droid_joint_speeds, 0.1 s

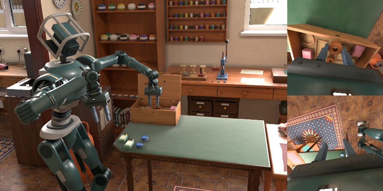R joints 104 76 -79 122 -81 101 -43, 377 -323 1132, 18 1 -98, -98 0 -18, 49. L joints 94 71 -110 99 -91 74 -63, 431 401 918, 0 0 -100, -100 0 0, 41. Torso joints 434. Base. Camera 959 -1574 1740, -27 90 -35, 96 27 -5

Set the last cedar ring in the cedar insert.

[0.00, 0.00, 0.00, 0.00, 0.00, 0.00, 0.00, 0.55, -0.19, -0.03, -0.05, -0.10, -0.07, -0.23, -0.04, 0.66, 0.000, 0.000, 0.000, 0.00]
